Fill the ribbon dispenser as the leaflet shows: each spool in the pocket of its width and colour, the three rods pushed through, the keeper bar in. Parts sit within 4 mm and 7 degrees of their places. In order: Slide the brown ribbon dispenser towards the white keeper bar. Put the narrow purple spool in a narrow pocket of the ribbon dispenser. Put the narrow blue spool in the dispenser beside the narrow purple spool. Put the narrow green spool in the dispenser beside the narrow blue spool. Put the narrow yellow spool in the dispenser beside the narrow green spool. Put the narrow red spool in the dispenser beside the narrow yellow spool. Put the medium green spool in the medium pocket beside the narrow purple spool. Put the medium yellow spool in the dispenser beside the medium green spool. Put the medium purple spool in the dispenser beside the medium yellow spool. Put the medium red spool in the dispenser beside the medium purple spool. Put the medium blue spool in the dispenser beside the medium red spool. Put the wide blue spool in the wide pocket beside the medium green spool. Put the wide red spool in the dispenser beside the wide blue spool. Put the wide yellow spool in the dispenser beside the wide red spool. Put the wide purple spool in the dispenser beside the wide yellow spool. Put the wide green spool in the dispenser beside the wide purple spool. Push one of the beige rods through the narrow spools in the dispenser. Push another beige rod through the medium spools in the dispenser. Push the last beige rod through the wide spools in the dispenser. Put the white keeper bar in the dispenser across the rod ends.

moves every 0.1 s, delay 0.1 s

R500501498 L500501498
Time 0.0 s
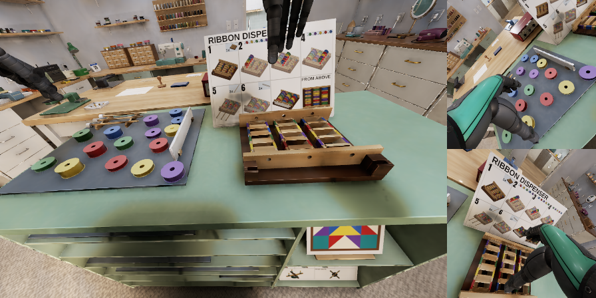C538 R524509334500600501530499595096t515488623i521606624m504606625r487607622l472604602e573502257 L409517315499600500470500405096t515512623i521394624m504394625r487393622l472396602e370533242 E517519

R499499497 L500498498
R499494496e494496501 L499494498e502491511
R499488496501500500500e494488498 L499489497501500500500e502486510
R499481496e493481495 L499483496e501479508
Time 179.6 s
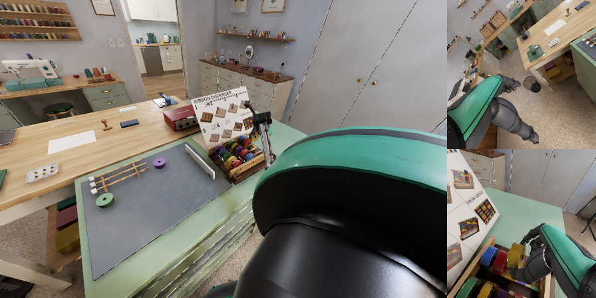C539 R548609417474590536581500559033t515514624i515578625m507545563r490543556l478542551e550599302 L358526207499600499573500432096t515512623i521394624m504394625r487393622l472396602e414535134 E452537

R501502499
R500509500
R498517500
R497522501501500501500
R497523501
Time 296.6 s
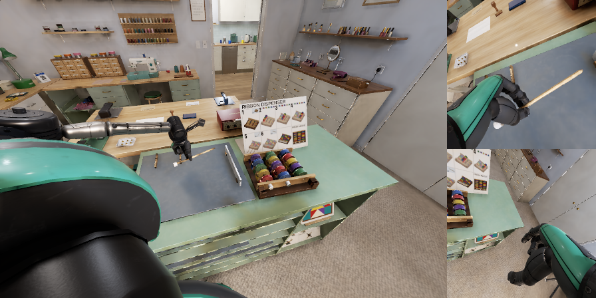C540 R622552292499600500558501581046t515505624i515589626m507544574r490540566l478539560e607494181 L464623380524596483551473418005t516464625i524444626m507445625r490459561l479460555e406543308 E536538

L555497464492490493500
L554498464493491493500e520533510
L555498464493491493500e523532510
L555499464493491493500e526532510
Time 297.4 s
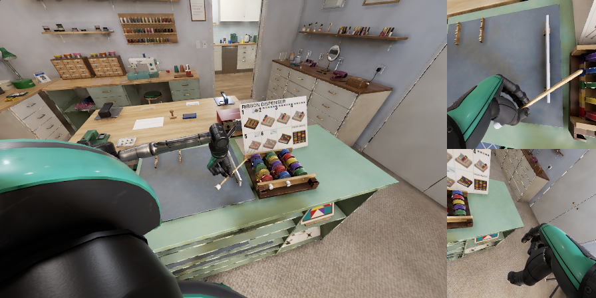C540 R622551292499600500558501581046t515505624i515589626m507544574r490540566l478539560e607494181 L510621350548584474563447443005t516464625i524444626m507445625r490459561l479460555e426569314 E536538

L554501463493491493500
L554502463493491493500
L554502463493491493500
L554503463492491493500e535517497
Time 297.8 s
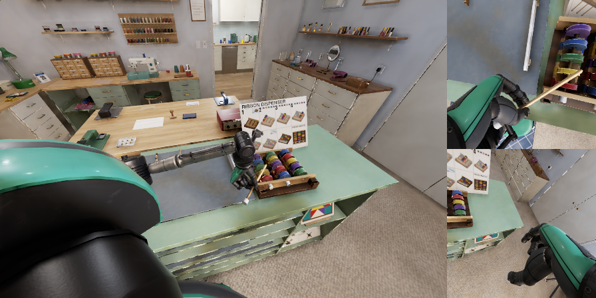C540 R622551292499600500558501581046t515505624i515589626m507544574r490540566l478539560e607494181 L533622335559576474564436458005t516464625i524444626m507445625r490459561l479460555e442581314 E536538

L554502464493490493500e534514496
L550502466494491494500
R502501496 L544503469494492494500
L534502476495494495500
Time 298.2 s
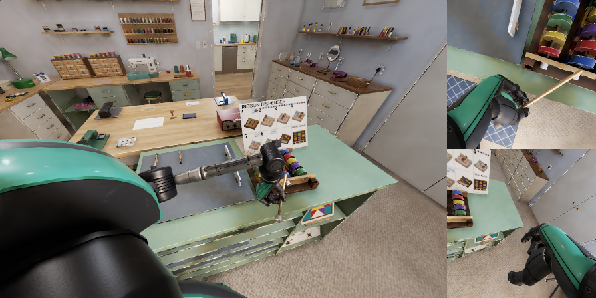C540 R622552292499600500558501581046t515505624i515589626m507544574r490540566l478539560e607494181 L554622322569568475562426473005t516464625i524444626m507445625r490459561l479460555e459588310 E536538

L523502483497496497500
L513501490499498498500
L506501495t500495498m499502499
hold
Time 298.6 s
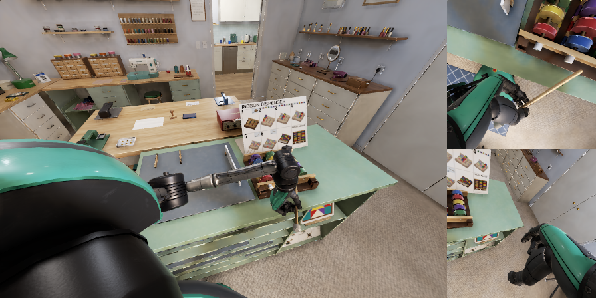C540 R622552292499600500558501581046t515505624i515589626m507544574r490540566l478539560e607494181 L561623317572565476561424478005t516464625i524444626m507445625r490459561l479460555e464590308 E536538

hold
hold
hold
hold
L501502498
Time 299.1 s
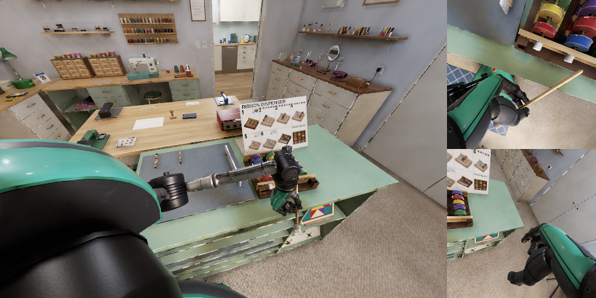C540 R622552292499600500558501581046t515505624i515589626m507544574r490540566l478539560e607494181 L561623317572565476561424478005t516464624i524444626m506445625r490459561l479460555e464590308 E536538

hold
hold
L501501498500499501500
hold
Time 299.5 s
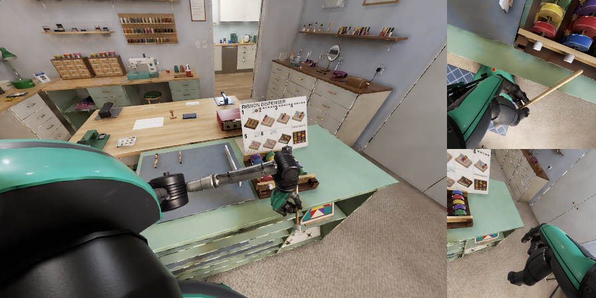C540 R622552292499600500558501581046t515505624i515589626m507544574r490540566l478539560e607494181 L562623317572565476561424478005t516464624i524444626m506445625r490459561l479460555e464590308 E536538

L501501498500500500500
B501495504
L500501499 B503486511
B506476519
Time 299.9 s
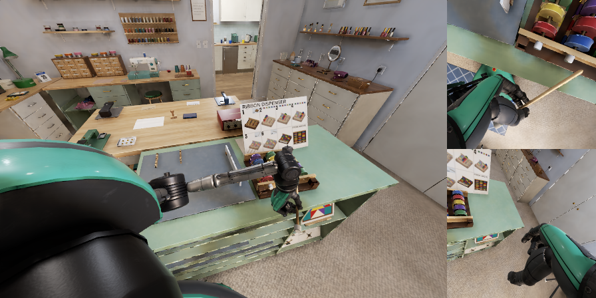C540 R623551292500600499558501581046t515505624i515589626m507544574r490540566l478539560e609494181 L562623317573564476561423478005t516464624i524444626m506445625r490459561l479460555e466590307 E536538

B508467526
B510458534
B512451540
B515445545
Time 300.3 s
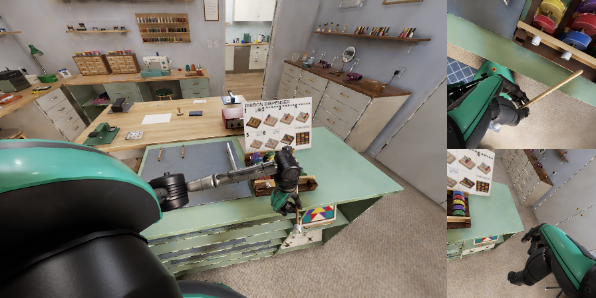C540 R622552292499600500558501581046t515505624i515589626m507544574r490540566l478539560e607494181 L562623317572565476561424478005t516464624i524444626m506445625r490459561l479460555e464590308 E536538

B516439549
B517435553
B518433554
B518433554
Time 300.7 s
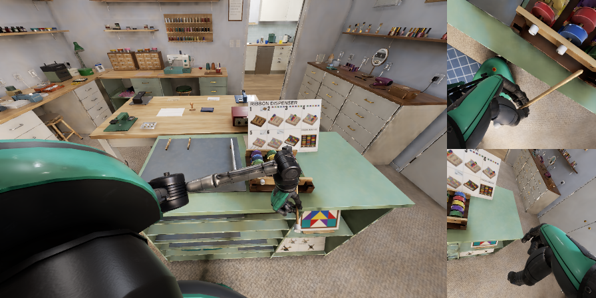C540 R621552293499600500558501581046t515505624i515589626m507544574r490540566l478539560e605493182 L560623318572565476561424478005t516464624i524444626m506445625r490459561l479460555e461589309 E536538

B518433554
B517437552
Li499503499 B515442549
B513447544
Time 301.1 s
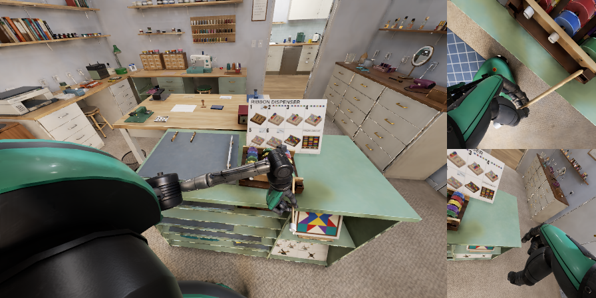C540 R616551293499600500558501581046t515505624i515589626m507544574r490540566l478539560e598491183 L555623318572565476561424478005t516464624i524444626m506445625r490459561l479460555e452589309 E536538

B512452538
B510459532
B508468525
B505478517
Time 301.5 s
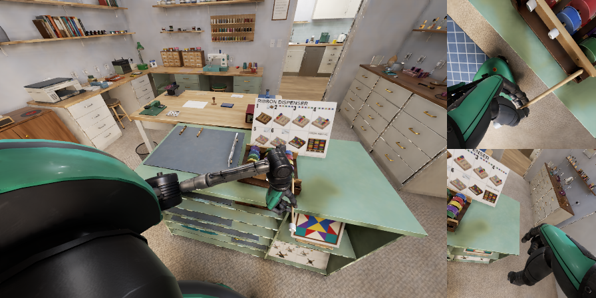C540 R616552293498600500558501581046t515505624i515589626m507544574r490540566l478539560e596491184 L554623318572565476562424478005t515464624i523444626m506445625r490459561l479460555e450589310 E536538

B503489509
hold
hold
hold
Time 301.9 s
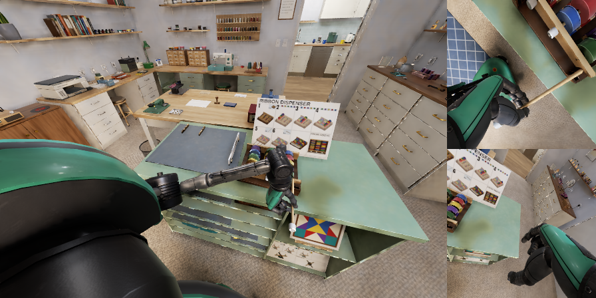C540 R616551293499600500558501581046t515505624i515589626m507544574r490540566l478539560e599491182 L555622318572565476561424478005t515464624i523444626m506445625r490459561l479460555e453589309 E536538

hold
hold
hold
hold
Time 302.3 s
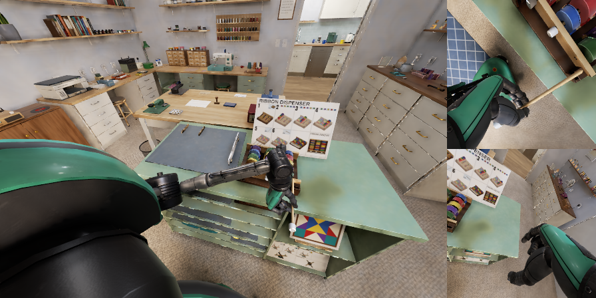C540 R616551293499600500558501581046t515505624i515589626m507544574r490540566l478539560e598491183 L555623318572565476561424478005t515464624i523444626m506445625r490459561l479460555e452589309 E536538

R496500498 L497500499
R498501498 L495503499
L494507500t499496499m500502500
L494508500499499499500
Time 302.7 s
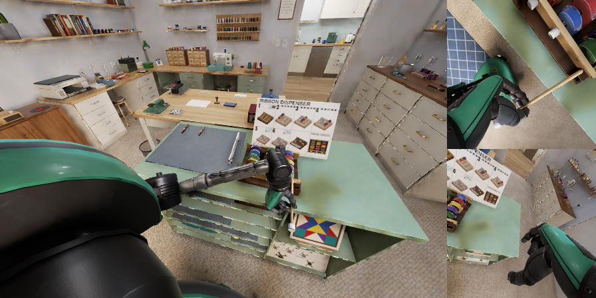C540 R616551293499600500558501581046t515505624i515589626m507544574r490540566l478539560e598491183 L554624318572565476561424478005t515464624i523444626m506445626r490459561l479460555e451589309 E536538

L494507500
hold
hold
hold
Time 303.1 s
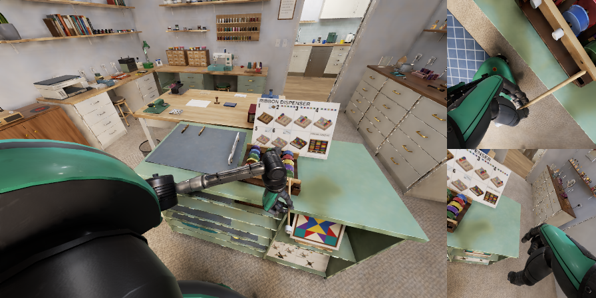C540 R616551293499600500558501581046t515505624i515589626m507544574r490540566l478539560e598491183 L553625318573564476560423479005t515465624i523445626m506445626r490459561l479460555e449590308 E536538

hold
L499510499
L499520499
L500526499
L500526500499499500500
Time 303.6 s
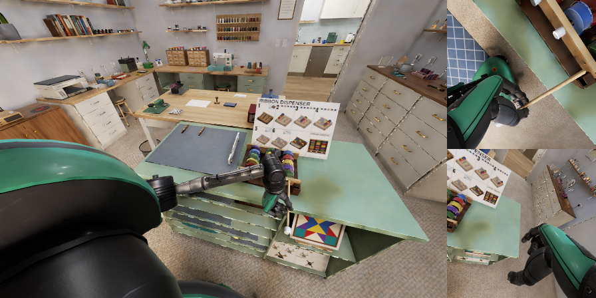C540 R616551293499600500558501581046t515505624i515589626m507544574r490540566l478539560e598491183 L553630318573564476561423479005t515465624i523445626m506445626r490459561l479460555e449591307 E536538

R499500497 L501519503
L502510506
L501503505
L500501502
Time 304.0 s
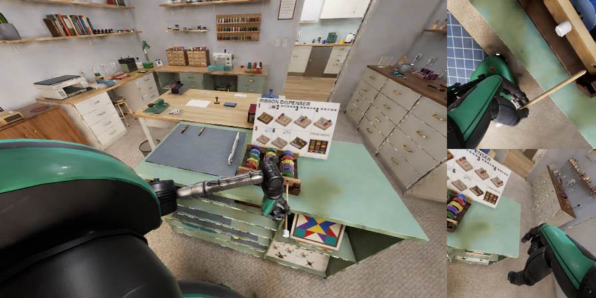C540 R616551293499600500558501581046t515505624i515589626m507544574r490540566l478539560e598491183 L554637320573564476561423481005t515465624i523445626m506445626r490459561l479460555e450592306 E536538

hold
hold
hold
Lt501496499m500503498
L498501499
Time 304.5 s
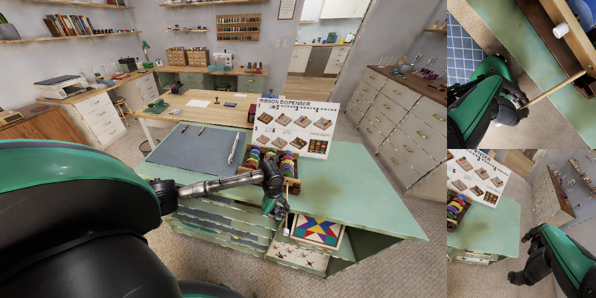C540 R616551293499600500558501581046t515505624i515589626m507544574r490540566l478539560e598491183 L554637321573564476561423481005t515465624i523445626m506445626r490459561l479460555e450592306 E536538

hold
hold
L498500499
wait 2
L499503499497500502500
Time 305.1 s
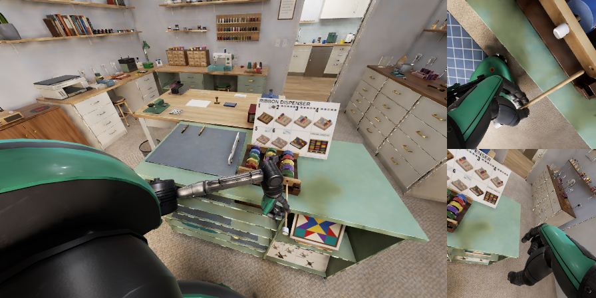C540 R616551293499600500558501581046t515505624i515589626m507544574r490540566l478539560e598491183 L554637321573564476561423481005t515465624i523445626m506445626r490459561l479460555e450592306 E536538

L500505499495500502500
L500507499495500502500
L499509499496500501500
L499509499
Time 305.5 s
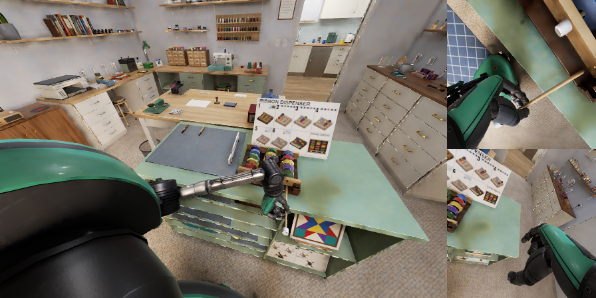C540 R616551293499600500558501581046t515505624i515589626m507544574r490540566l478539560e598491183 L554639321571564472563424485005t515465624i523445626m506445626r490459561l479460555e452592306 E536538

L498508499
hold
hold
hold
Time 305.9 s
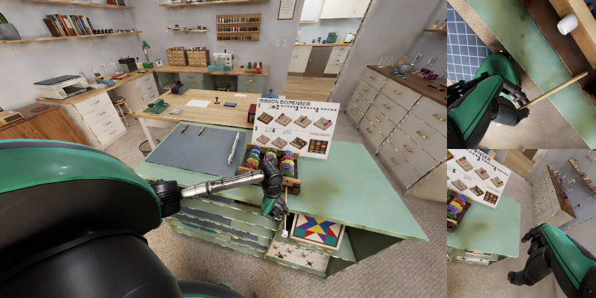C540 R616551293499600500558501581046t515505624i515589626m507544574r490540566l478539560e598491183 L554642321571564471563423486005t515465624i523445626m506445626r490459561l479460555e452593305 E536538

L499496499502498500500
L499491499504496499500
L499489498505496498500
L499490498505496498500
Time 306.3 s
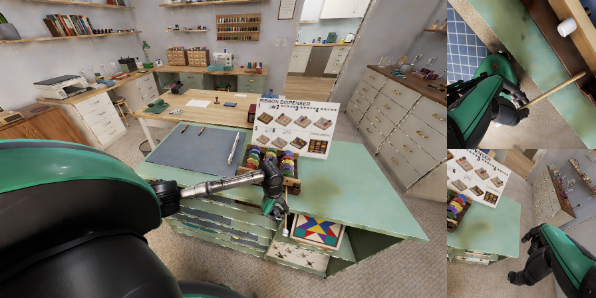C540 R616551293499600500558501581046t515505624i515589626m507544574r490540566l478539560e598491183 L554639321573564476563423486005t515465624i523445626m506445626r490459561l479460555e451593305 E536538

L499494498e510496505
hold
hold
hold
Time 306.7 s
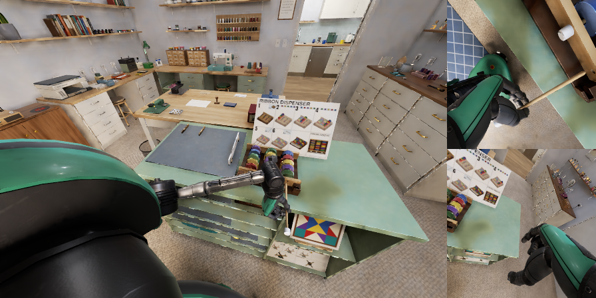C540 R616551293499600500558501581046t515505624i515589626m507544574r490540566l478539560e598491183 L554637321574564480562423485005t515465624i523445626m506445626r490459561l479460555e450592306 E536538

L498501500502502499500
L498502500503504499500
hold
L499501499501501500500
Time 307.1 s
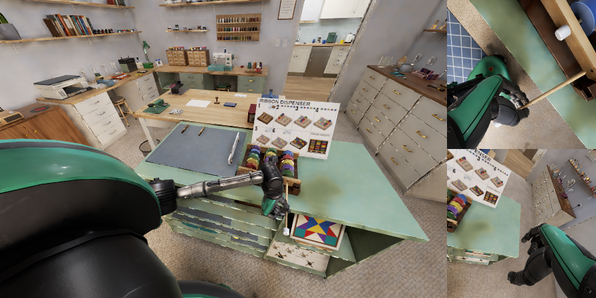C540 R616551293499600500558501581046t515505624i515589626m507544574r490540566l478539560e598491183 L554637321574564479561423481005t515465624i523445626m506445626r490459561l479460555e449592306 E536538

hold
hold
L500500501501499500500
L501499503
L501499505
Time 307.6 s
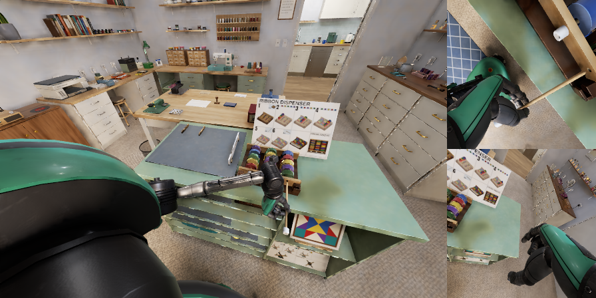C540 R616551293499600500558501581046t515505624i515589626m507544574r490540566l478539560e598491183 L555637322574564480561423480005t515465624i523445626m506445626r490459561l479460555e450592306 E536538

L501500506
L501501506
L501501505
hold
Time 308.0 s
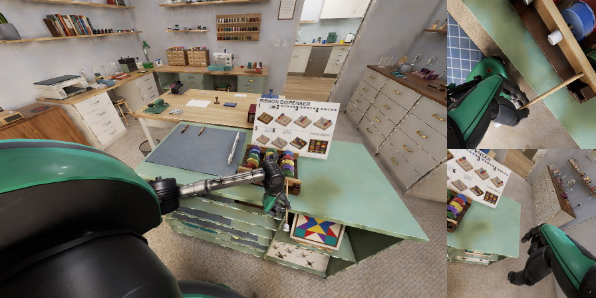C540 R616551293499600500558501581046t515505624i515589626m507544574r490540566l478539560e598491183 L556637325574564480561423480005t515465624i523445626m506445626r490459561l479460555e451591307 E536538

hold
hold
L501500506
L503500514
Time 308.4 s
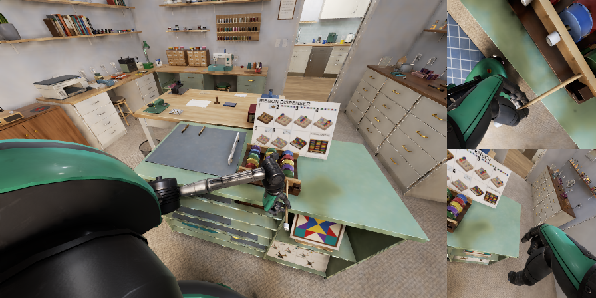C540 R616551293499600500558501581046t515505624i515589626m507544574r490540566l478539560e598491183 L556637326574564480561423480005t515465624i523445626m506445626r490459561l479460555e452591307 E536538

L505500518
L506500519
L506500519
L505500519500500500500
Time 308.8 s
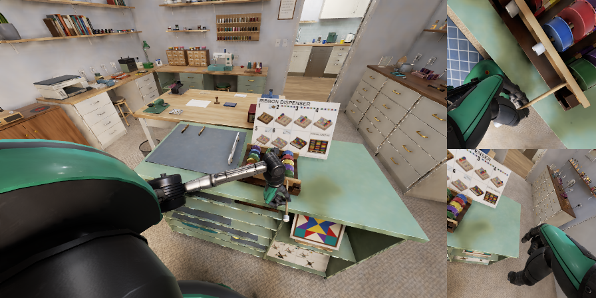C540 R616551293499600500558501581046t515505624i515589626m507544574r490540566l478539560e598491183 L559637334574564480561423480005t515465624i523445626m506445626r490459561l479460555e456589309 E536538

L505500519
L505499519
L505499519
L505500518
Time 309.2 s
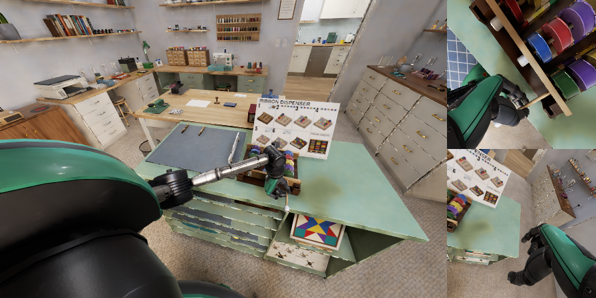C540 R616551293499600500558501581046t515505624i515589626m507544574r490540566l478539560e598491183 L562637343574564480561423480005t515465624i523445626m506445626r490459561l479460555e461587311 E536538

L505500517
L503500514
L501499507
hold
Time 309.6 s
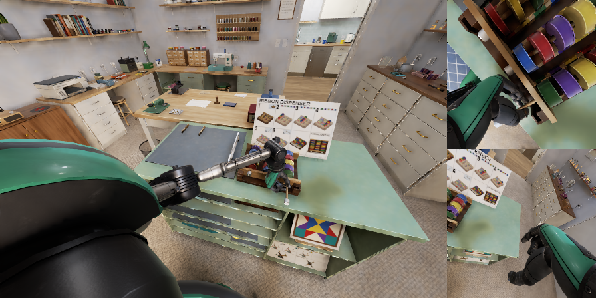C540 R616551293499600500558501581046t515505624i515589626m507544574r490540566l478539560e598491183 L564637349574564479561423480005t515465624i523445626m506445626r490459561l479460555e465585312 E536538

hold
Lt501497499i500501499m500502499
Lt500499500i500501500m500501500
Lt500501500i500499500m500499500
Lt500501500i500499500m500498500
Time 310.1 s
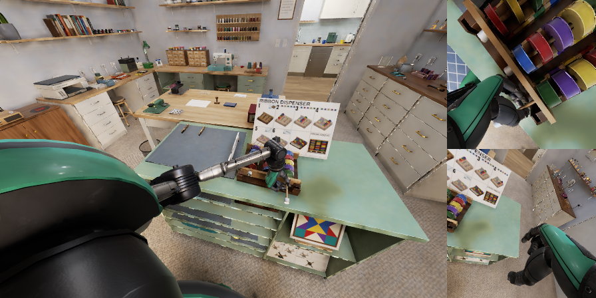C540 R616551293499600500558501581046t515505624i515589626m507544574r490540566l478539560e598491183 L564637349574564480561423480006t515465624i524445626m506445626r490459561l479460555e465585312 E536538

Lt500502500i500498500m500498500
Lt500503500i500497500m500497500
Li500496500m500496500
Lt500501500i500496500m500496500r500500502l500500502
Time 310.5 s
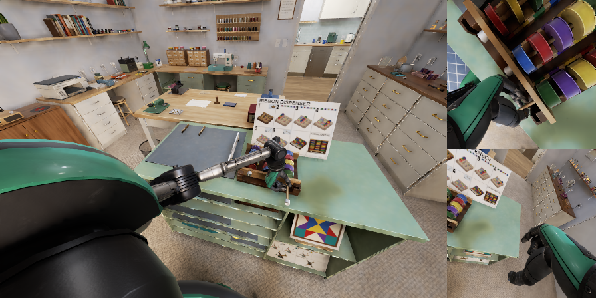C540 R616551293499600500558501581046t515505624i515589626m507544574r490540566l478539560e598491183 L564637349574564480561423480011t515468625i523442626m506442626r490459561l479460555e465585312 E536538

Lt500499500
hold
L497499498r500500502l500500502
L492496495
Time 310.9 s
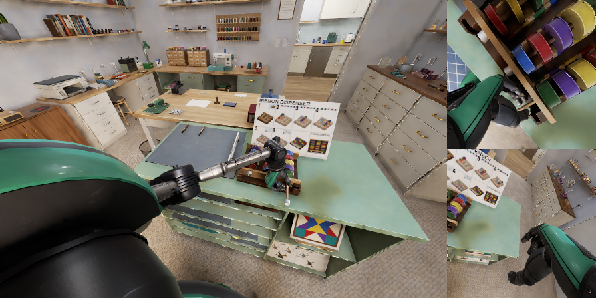C540 R616551293499600500558501581046t515505624i515589626m507544574r490540566l478539560e598491183 L564637349574564480561423480014t515468625i523439626m506439626r491459563l479460557e465585312 E536538

L485492489r499500502e499496504
L481492476499501500500r499500502l500501501
L481494463499502500500
L483496454499502500500
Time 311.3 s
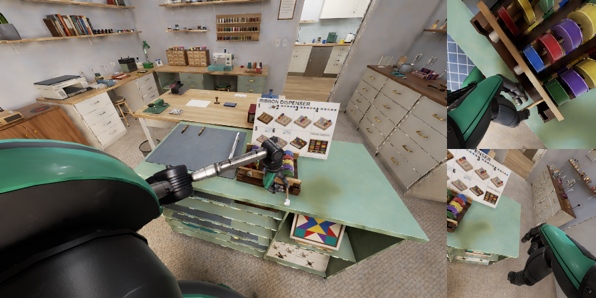C540 R616551293499600500558501581046t515505624i515589626m507544574r490540566l478539560e598491183 L558634342574564479561423480014t515467625i523439626m506439626r490459565l478460559e456587311 E536538

L486498452499502501500r500501501
L492502459499502501500
L498506470499502500500
L504508482
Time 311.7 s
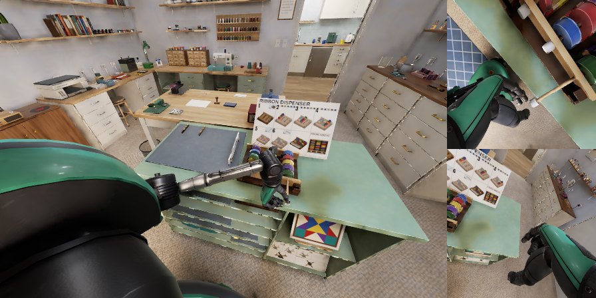C540 R616551293499600500558501581046t515505624i515589626m507544574r490540566l478539560e598491183 L554633325573564477561424479014t515467625i523439626m506439626r490460566l478461559e450591307 E536538

L507509491
L505506496
hold
hold
